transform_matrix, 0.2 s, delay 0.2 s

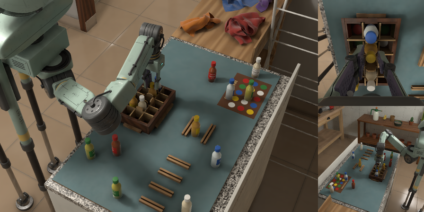R 507 213 123, 0 0 -100, 100 0 0, 27. Base. Camera 1096 -781 1273, -33 58 -74, 87 49 0
matrix: 0.001 1.000 -0.002 0.507 1.000 -0.001 0.004 0.213 0.004 -0.002 -1.000 0.123; gripper: 0.027
base: 0.000 0.000 0.000

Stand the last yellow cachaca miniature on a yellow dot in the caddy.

matrix: 0.001 1.000 -0.001 0.508 1.000 -0.001 0.004 0.213 0.004 -0.001 -1.000 0.143
